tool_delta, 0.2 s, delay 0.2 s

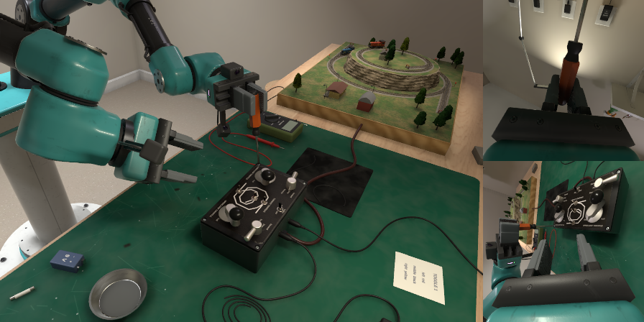R -73 316 419, 81 50 30, -13 66 -74, 44. L 37 266 542, 57 -5 -82, 82 -5 57, 17. Camera 465, 3 60 80, 100 -4 0

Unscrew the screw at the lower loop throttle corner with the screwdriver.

R500500500500500500500 L503503499461501493483
